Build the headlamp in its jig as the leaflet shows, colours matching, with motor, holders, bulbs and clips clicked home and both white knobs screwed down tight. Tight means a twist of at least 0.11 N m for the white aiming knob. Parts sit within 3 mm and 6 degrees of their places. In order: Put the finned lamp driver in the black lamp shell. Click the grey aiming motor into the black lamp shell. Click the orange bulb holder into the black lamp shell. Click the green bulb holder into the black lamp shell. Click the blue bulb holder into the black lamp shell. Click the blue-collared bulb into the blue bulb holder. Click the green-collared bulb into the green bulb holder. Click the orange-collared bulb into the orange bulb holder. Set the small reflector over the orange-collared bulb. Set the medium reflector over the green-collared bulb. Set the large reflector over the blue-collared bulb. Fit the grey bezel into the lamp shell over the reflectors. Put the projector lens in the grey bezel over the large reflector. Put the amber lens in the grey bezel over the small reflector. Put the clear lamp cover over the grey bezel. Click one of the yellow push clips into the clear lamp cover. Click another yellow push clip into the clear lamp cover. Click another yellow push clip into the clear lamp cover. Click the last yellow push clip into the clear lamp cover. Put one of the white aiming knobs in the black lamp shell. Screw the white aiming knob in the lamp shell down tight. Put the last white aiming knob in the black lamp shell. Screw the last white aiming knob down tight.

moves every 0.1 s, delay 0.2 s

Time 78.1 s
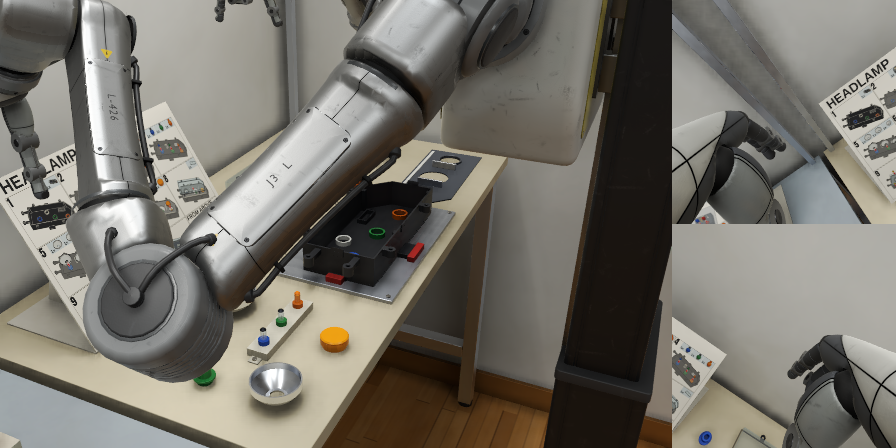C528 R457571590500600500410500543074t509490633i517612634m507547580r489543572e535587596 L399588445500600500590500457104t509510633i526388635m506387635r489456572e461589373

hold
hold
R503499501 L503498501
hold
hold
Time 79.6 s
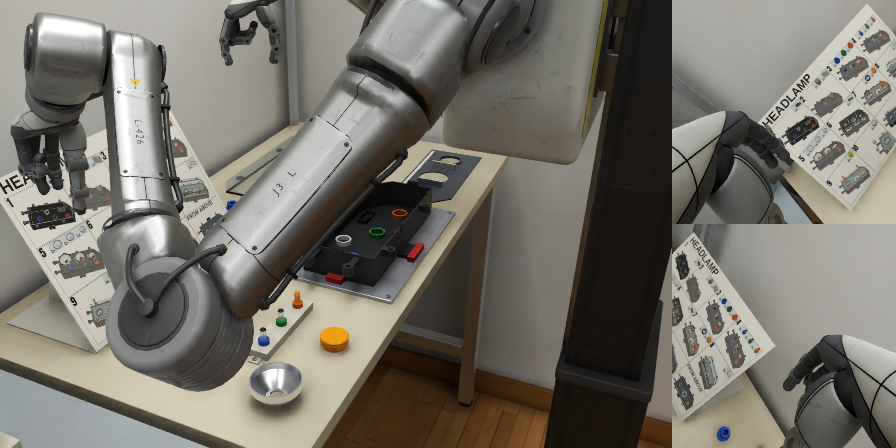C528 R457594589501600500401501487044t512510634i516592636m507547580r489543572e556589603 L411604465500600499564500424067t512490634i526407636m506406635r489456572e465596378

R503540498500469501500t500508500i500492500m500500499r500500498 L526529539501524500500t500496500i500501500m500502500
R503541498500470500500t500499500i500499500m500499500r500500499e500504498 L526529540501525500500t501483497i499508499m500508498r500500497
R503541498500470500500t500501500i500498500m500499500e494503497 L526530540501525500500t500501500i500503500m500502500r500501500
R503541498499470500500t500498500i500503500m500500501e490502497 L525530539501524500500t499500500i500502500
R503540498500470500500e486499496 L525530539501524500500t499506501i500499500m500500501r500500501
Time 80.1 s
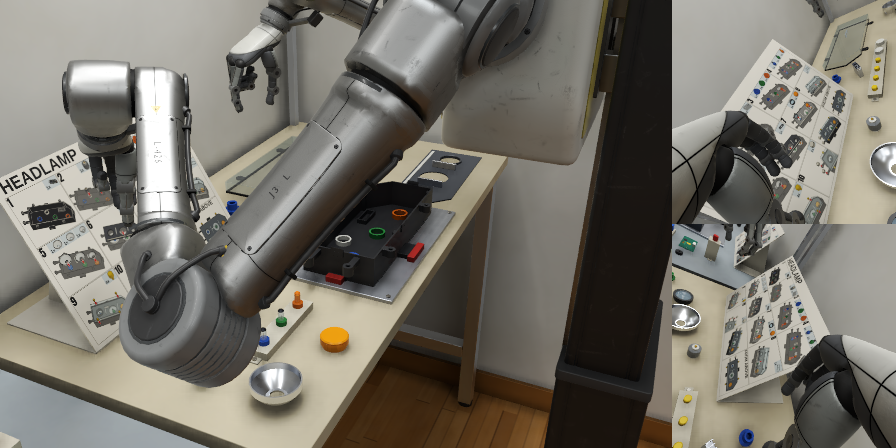C528 R458616588500600500422501437037t513514634i516586636m507547580r489543571e559591603 L424620486500600499526499403039t515474633i525419635m506419634r489457570e464601387

R503540498500469500500e481499495 L526530539500524499500
R502539497500469501500 L526529539501524500500
R502540498500470500500 L526530539501524500500
R502539497500470500500 L526530539501524500500e495504539
R502538497500471500500 L525529539501524500500e495503542
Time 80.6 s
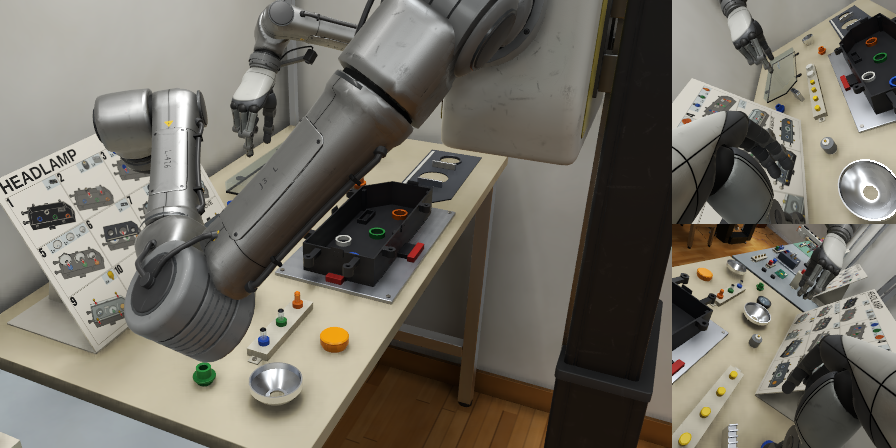C528 R459635588500600500462500408038t513514634i516588636m507547581r489543571e553591601 L435634504500600499488499401045t514480634i525419635m506419635r489457571e461603399

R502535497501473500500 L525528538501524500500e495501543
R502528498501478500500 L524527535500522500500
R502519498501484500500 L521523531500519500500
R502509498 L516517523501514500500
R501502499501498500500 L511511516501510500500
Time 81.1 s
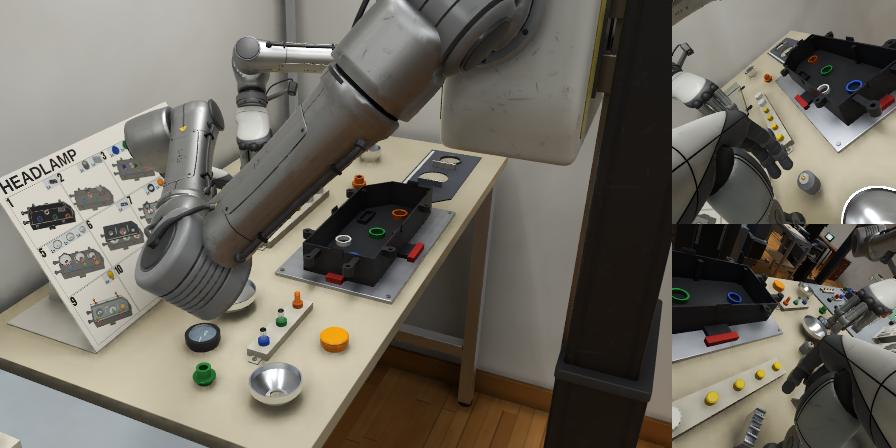C528 R460655587500600499509499400038t513514634i516588636m507547581r489543571e538591595 L449651525500600499446499416045t514480634i525419635m506419635r489457571e459603423

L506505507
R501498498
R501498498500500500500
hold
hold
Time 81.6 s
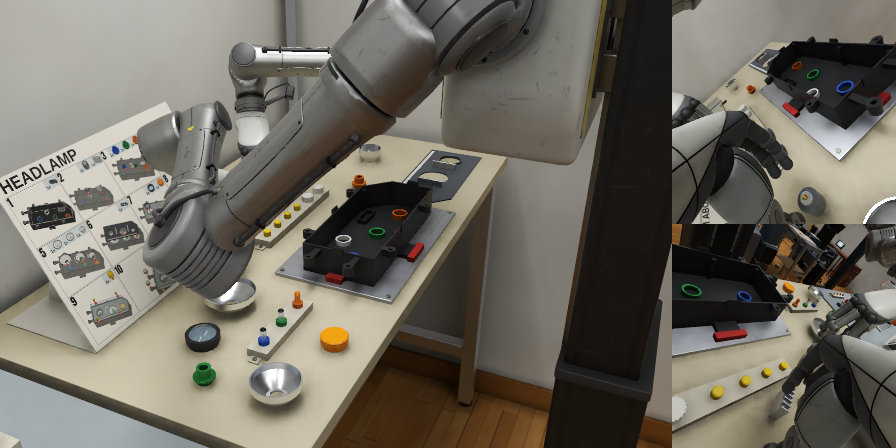C528 R460655587500600500511500401038t513514634i516588636m507547581r489543571e537591594 L451654530500600500438500421045t514480634i525419635m506419635r489457571e459603429

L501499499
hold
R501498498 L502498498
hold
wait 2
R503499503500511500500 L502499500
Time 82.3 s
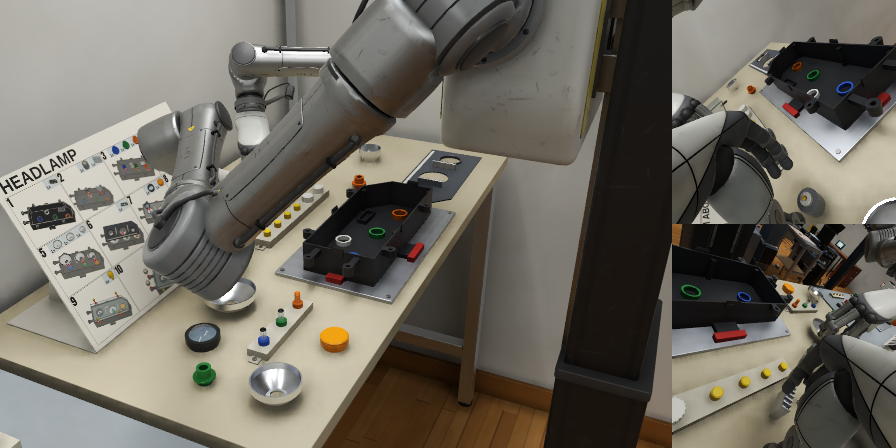C528 R460655586500600500511500401038t513514634i516588636m507547581r489543571e537591594 L452654530500600500439500421045t514480634i525419635m506419635r489457571e459603428

R505498508500522500500 L504498501
R508498511500530501500
R508498512500532501500 L503499500
R508498512500533501500
R506498512500533500500
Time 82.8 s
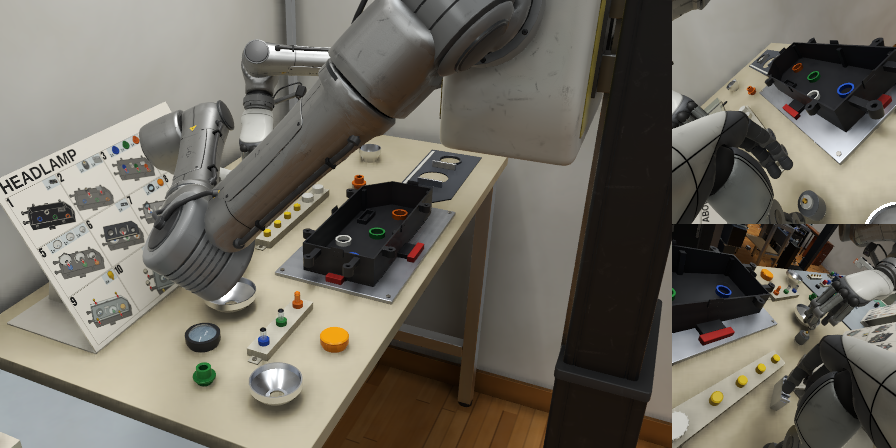C528 R462655590500600500480500402038t513514634i516588636m507547581r489543571e550595597 L453653530500600500439500421045t514480634i525419635m506419635r489457571e459603429

R507498511500533500500
R507497511500533501500
R507497512501534501500
R507497512501534501500
R507497511501533500500
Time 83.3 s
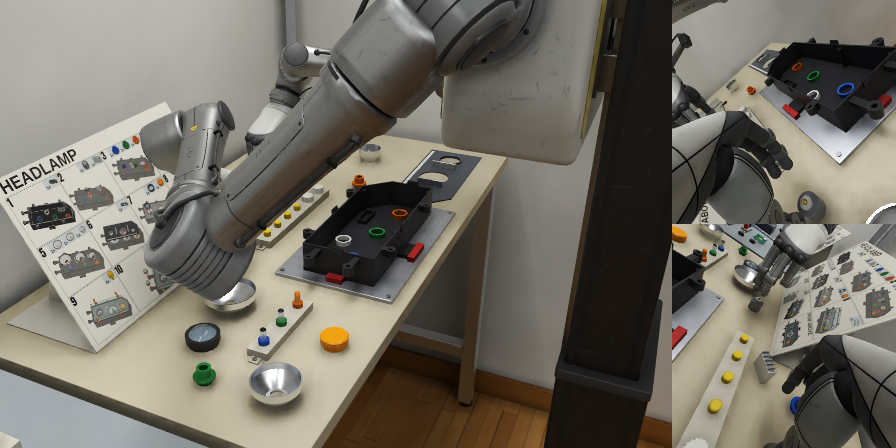C528 R465654597500600500429500430038t513514634i516588636m507547581r489543571e567601596 L453654530500600500439500421045t514480634i525419635m506419635r489457571e459603429

R507497511500533500500e519519481
R506497511500533501500e514521477
R507498511501533501500e511521474
R507497511502533500500e505520473
R507497511501533500500e500521471
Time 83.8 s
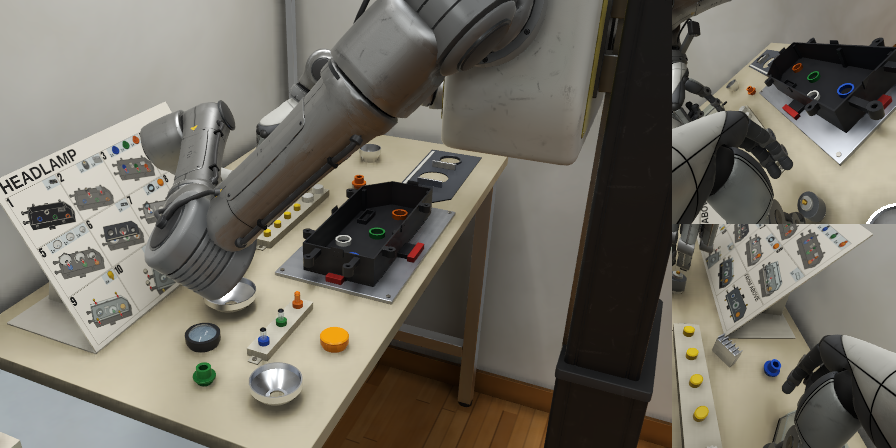C528 R468653604500600499402500482038t513514634i516588636m507547581r489543571e577610587 L453654530500600500439500421045t514480634i525419635m506419635r489457571e459603429

R506498511501533500500
R506498511501534499500
R507498511501534499500
R507499511501533499500
R507499512502533499500
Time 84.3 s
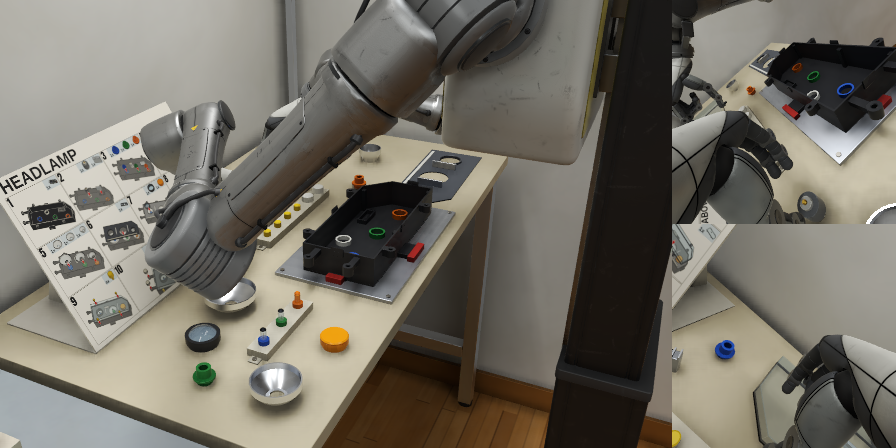C528 R471652610500600499406500535038t513514634i516588636m507547581r489543571e577618575 L453654530500600500439500421045t514480634i525419635m506419635r489457571e459603429

R506499511502533499500
R506499511501533499500
R506500511501533499500
R506500511501534499500
R507501510501534499500e474497494
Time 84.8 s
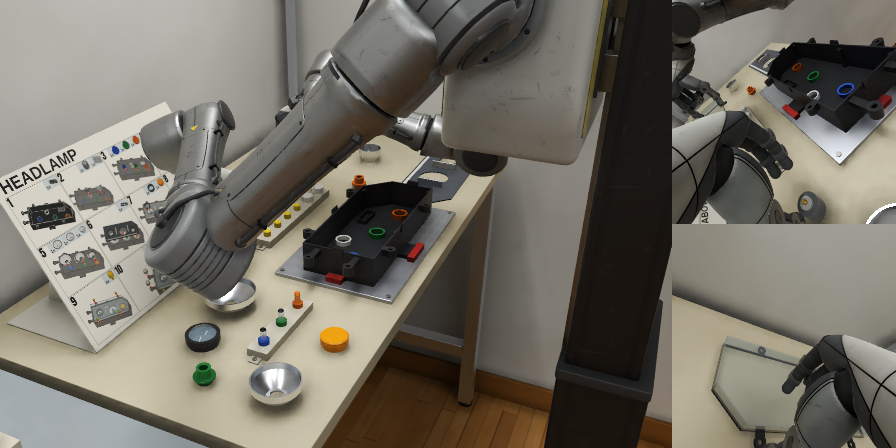C528 R475651617499600499446501584038t513514634i516588636m507547581r489543571e565624559 L453654530500600500439500421045t514480634i525419635m506419635r489457571e459603429

R506501511501533499500e476494504
R506502512501533499500e474492505
R506503511500533499500e474490508
R506503510500533499500e472489508
R506504510501531499500e471489505
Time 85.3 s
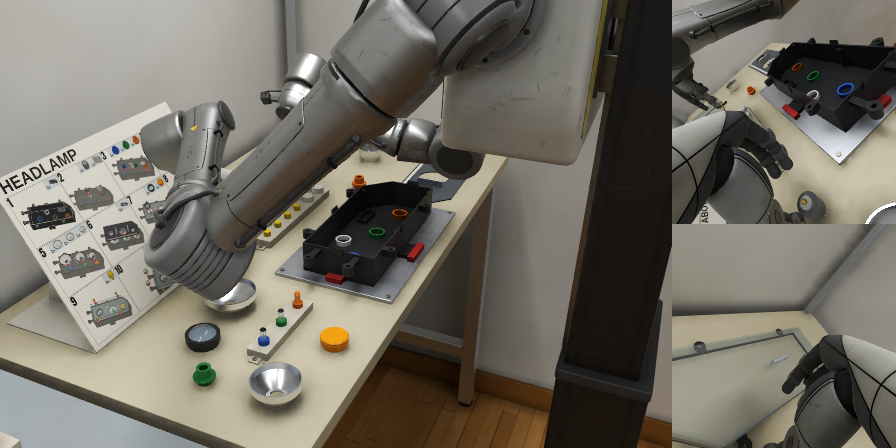C528 R478652623499600500497500600038t513514634i516588636m507547581r489543571e556623558 L453654530500600500439500421045t514480634i525419635m506419635r489457571e459603429

R504504507501526499500
R503502503500516499500
hold
hold
R500498499
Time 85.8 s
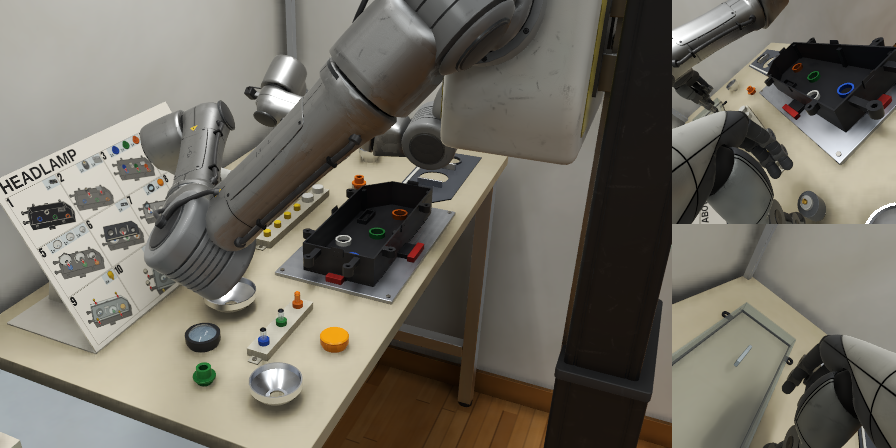C528 R480655628499600500543500590038t513514634i516588636m507547581r489543571e544619559 L453654530500600500439500421045t514480634i525419635m506419635r489457571e459603429

hold
hold
hold
R500499500
hold
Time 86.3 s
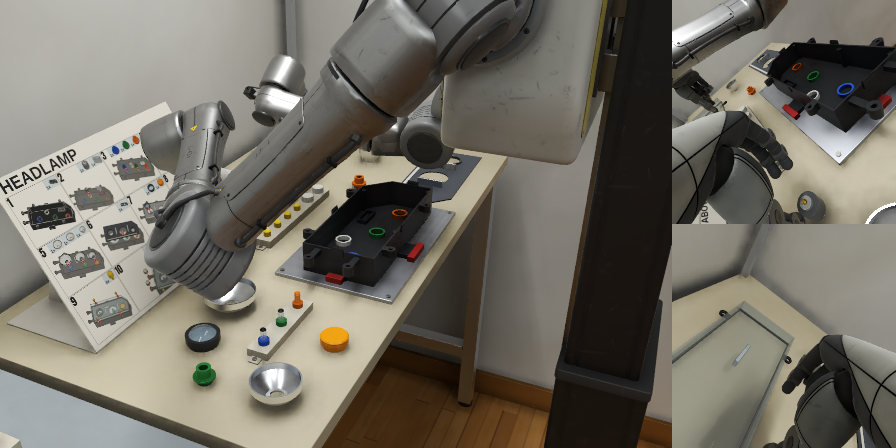C528 R480655628500600500544500590038t513514634i516588636m507547581r489543571e544618560 L453654530500600500439500421045t514480634i525419635m506419635r489457571e459603429

hold
hold
R498499491500498500500 L498497492500498500500
R494499482500495500500 L494494484500495500500
R488498470500492500500 L489491474500492500500
R484498462501490500500 L485489467501489500500
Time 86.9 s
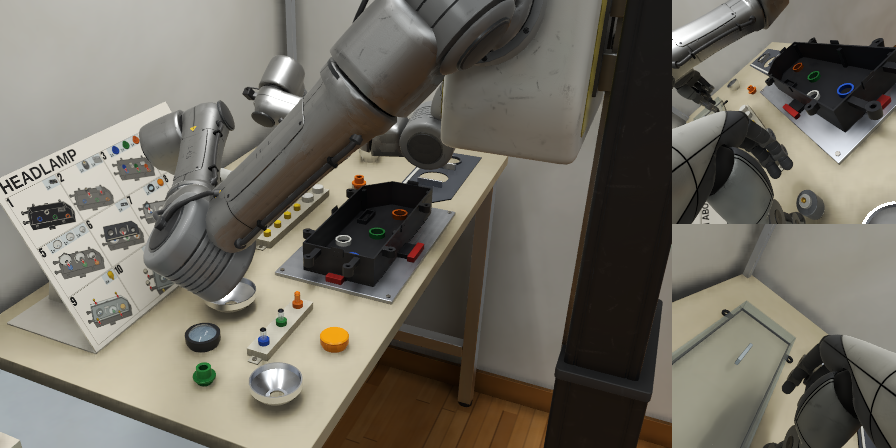C528 R479655625500600499541500591038t513514634i516588636m507547581r489543571e544619558 L451653528500600499441500419045t514480634i525419635m506419635r489457571e459604425

R481499455501488500500 L482487460500487500500
R480499451500486500500 L480486456500485500500
R479499449499485500500e500505481 L480485455500485500500
R479500449499485500500e500504483 L479485454500485500500
R479500450500485500500 L479485455499484500500
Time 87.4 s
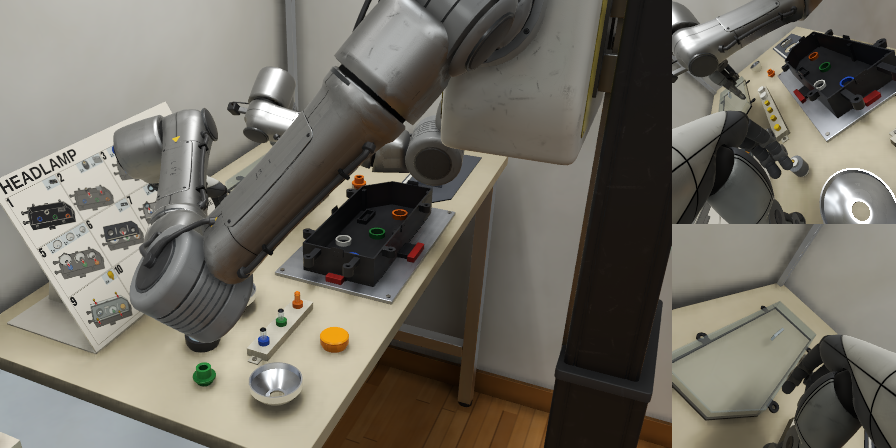C528 R469655602500600500520500598038t513514634i516588636m507547581r489543571e545623547 L442646508500600501462501408045t514480634i525418635m506419635r489457571e461604404

R479499452500486500500 L480487456499485500500e510496463
R481499455499487500500 L482489460499486500500
R484500460499488501500 L485491465500488500500
R488500470499491501500 L489494474500491500500
R492500480499494500500 L493497482499494500500
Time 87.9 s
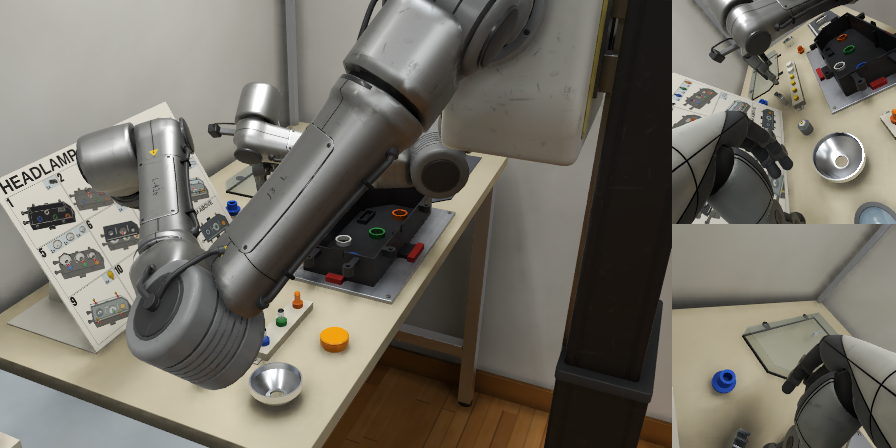C528 R458655578500600501495499600038t513514634i516588636m507547581r489543571e544624538 L432640486500600500487500401045t514480634i525418635m506419635r489457571e466601385

R496499491 L496498492499497500500
R499500498500499500500
hold
hold
hold
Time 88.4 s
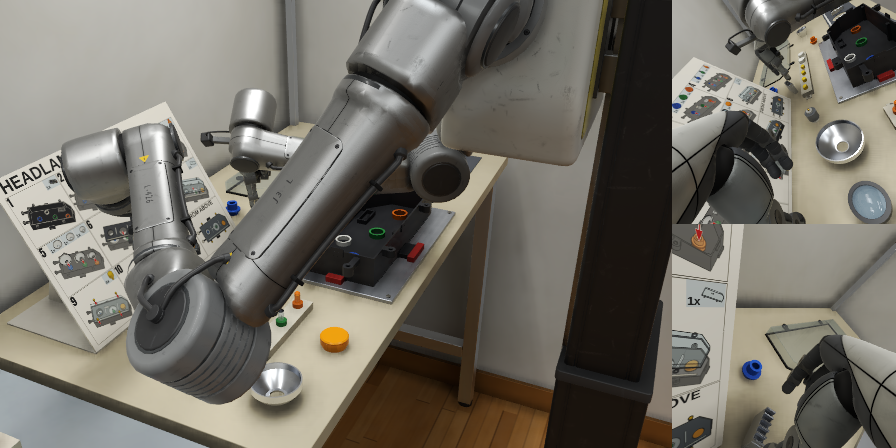C528 R456655573501600500490500599038t513514634i516588636m507547581r489543571e544624535 L429639481500600500492500400045t514480634i525419635m506419635r489457571e467600381

R502499500
R503499500
R503499501 L502499501
hold
hold
hold
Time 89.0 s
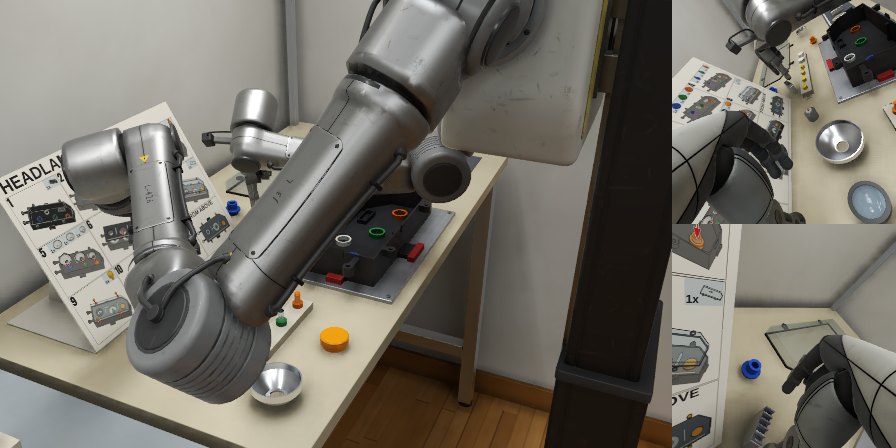C528 R456655573500600500490500599038t513514634i516588636m507547581r489543571e544624535 L430639481500600500492500400045t514480634i525418635m506419635r489457571e467600381

R502508501
R502516501500501501500
R502522502
R502523501t500501500i500498500e502501504
R502521501t501505500i500495500e502500507
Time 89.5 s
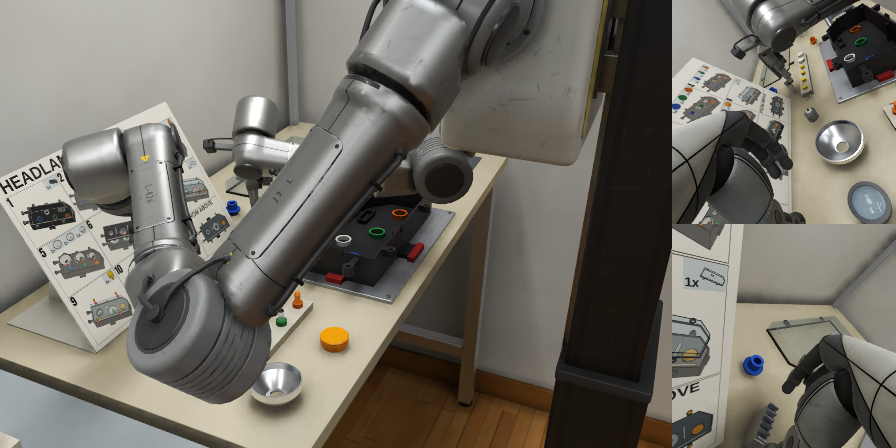C528 R456660573500600500491500600038t513514634i516588636m507547581r489543571e545625535 L430639481500600500492500400045t514480634i525419635m506419635r489457571e467600381

R502516501t501508500i500492500e501500508
R501508500499500500500t502510500i500490500e499499505
R501502500t502509500i500494500e498499503
Rt501502500
Rt500505499i501489498m500500498r500500499
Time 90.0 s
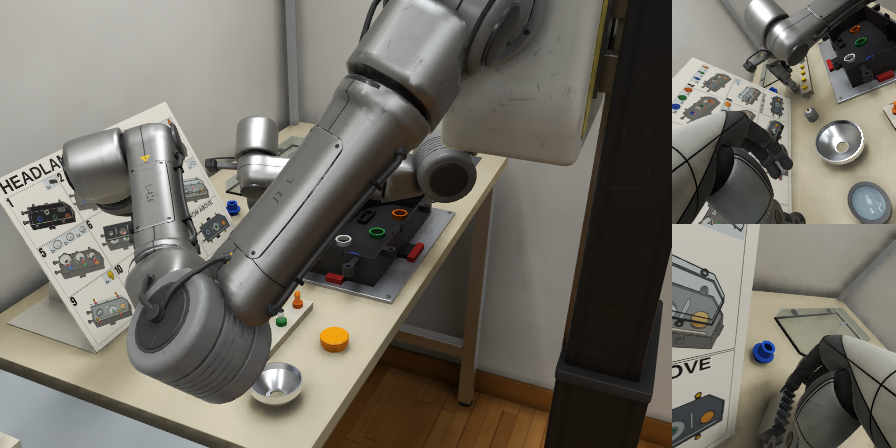C528 R456667573500600500491500600025t514522634i516580636m507547581r489543571e546625537 L430639481500600500492500400045t514480634i525419635m506419635r489457571e467600381

Rt500514497i502480495m500500496r500500497
Rt501523494i503474492
Rt502525493m500500497r500500497
Rt502527493i503475493m500500497r500500497
Rt502527493m500500497r500500497
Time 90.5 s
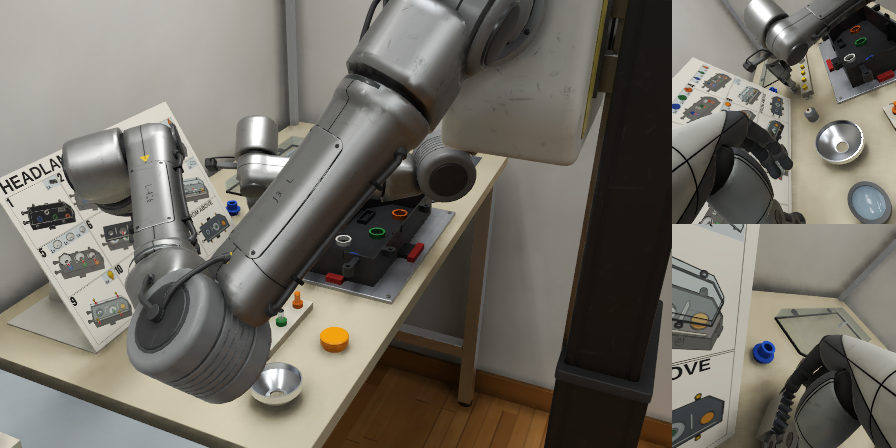C528 R456667573500600500491500600024t514522634i516576635m507547577r489543568e547625537 L430639481500600500492500400045t514480634i525419635m506419635r489457571e467600381

Rt502526493m500500497r500501497
Rt502526493m500500497r500501497
Rt502526493i504474492m500500497r500501497
Rt502526493m500500497r500501497
Rt502526493m500500497
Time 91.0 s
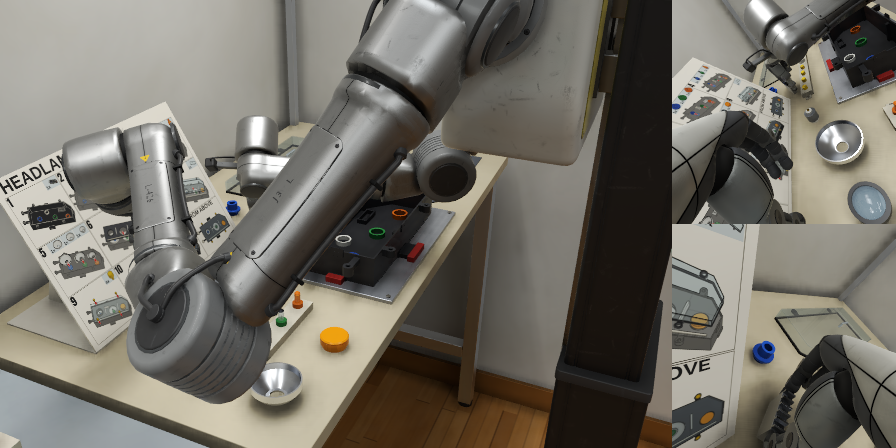C528 R457667573500600500491500600023t514523634i516577635m507547572r489544563e547625538 L430639481500600500492500400045t514480634i525419635m506419635r489457571e467600381

Rt502526493m500501498r500501499
Rt502526493m500501498r500502499
R501495501500499500500t502526493m500501499e499499506
R501487501500495500500t502526493e503499515
R503478501500487501500t502526493e511500526
R505473500500477500500t502526493e520500534
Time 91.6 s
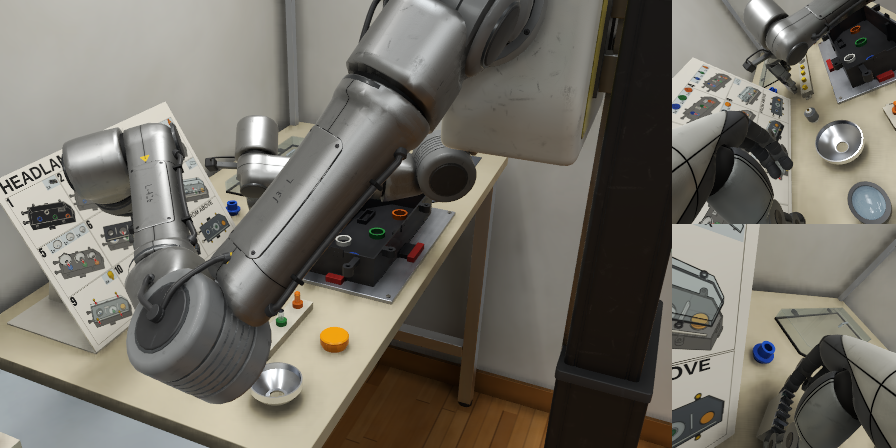C528 R456667573500600500490500600024t514523634i517577635m507548568r489547560e547625538 L430639481500600500492500400045t514480634i525419635m506419635r489457571e467600381

R510471501500470500500t502526493e528499536
R515472501499467500500t502526493e532498535
R519474501499466500500t502526493e536497536
R523478502499466500500t502526493e539494537
R526481502499466500500t502526493e541490539
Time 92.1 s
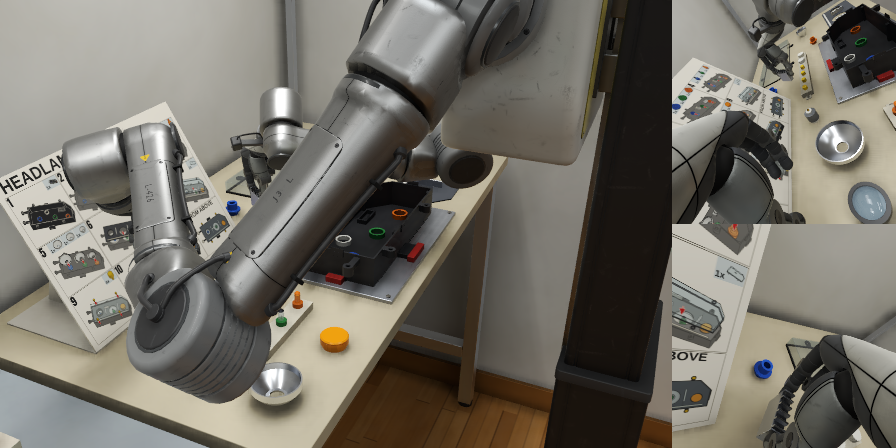C528 R461653574500600500447500585024t514523634i517577635m507548568r489547560e562625557 L430639481500600500492500400045t514480634i525419635m506419635r489457571e467600381

R528484502499466500500t502526493e543485540
R530487502499466500500t502526493
R531489502499466500500t502526493
R532492502499466500500t502526493
R532494502499467500500t502526493
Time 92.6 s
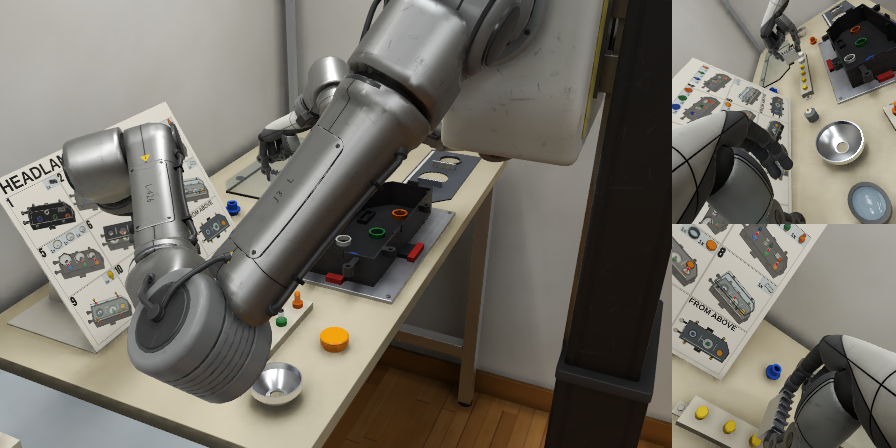C528 R472645574500600501411500545024t514523634i517577635m507548568r489547560e579619573 L430639481500600500492500400045t514480634i525419635m506419635r489457571e467600381

R532496502499467500500t503526493 L501499500
R532498502498466500500t503526493
R533500502498466500500t503526493
R532500502498466500500t503526493
R532502502499467500500t503526493
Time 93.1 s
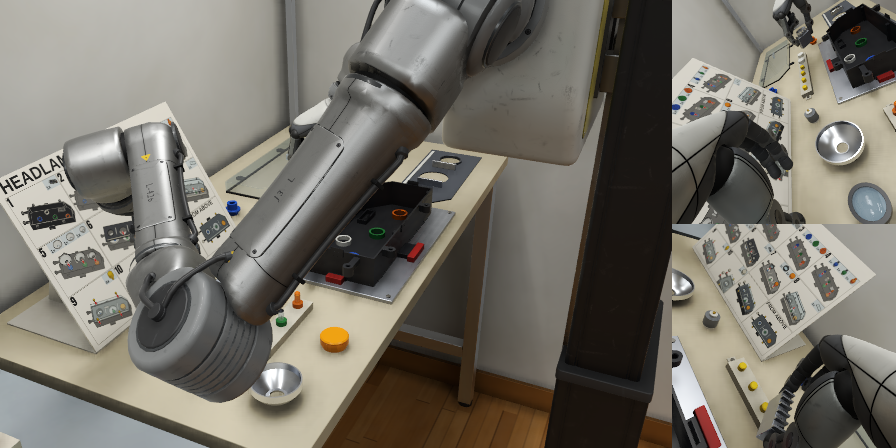C528 R490643575500600501402501481024t514523634i517577635m507548568r489547560e602595598 L430639482500600500492500400045t514480634i525419635m506419635r489457571e467600381

R531503502499467500500t503526493
R531505502499467500500t503526493
R530506503499467500500t503526493
R527510502499469500500t503526493
R521516501499472499500t503526493
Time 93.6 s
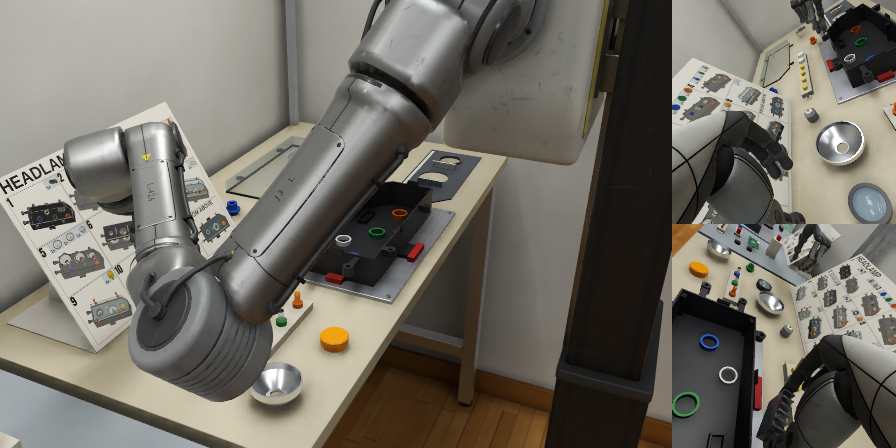C528 R506646576500600501429501429024t514523634i517577635m507548568r489547560e605571612 L430639482500600500492500400045t514480634i525419635m506419635r489457571e467600381

R514520500499480499500t503526493
R507521500t503526493
R502515500t503526493
R501507499t503526493
Rt503526493
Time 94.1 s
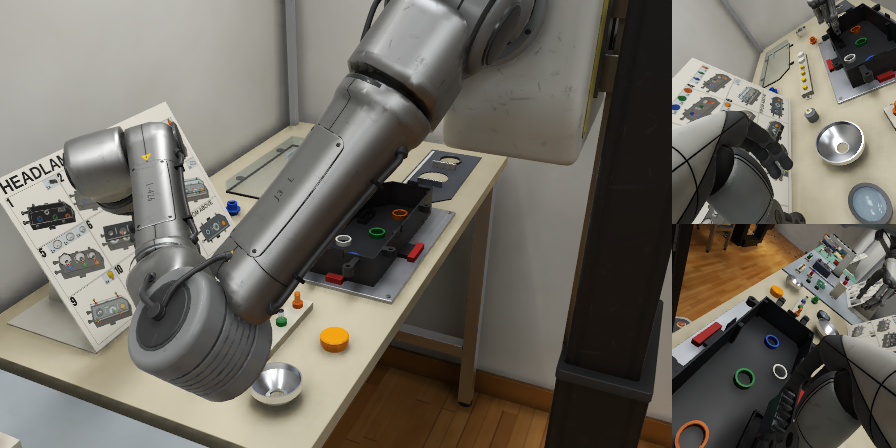C528 R514654577500600500457500410024t514523634i517577635m507548568r489547560e601570613 L430639482500600500492500400045t514480634i525419635m506419635r489457571e467600381

Rt503526493
R500499499t503526493
Rt503526493
R500499499t503526493
R500499498t503526493
R500499498t503526493
Rt503526493
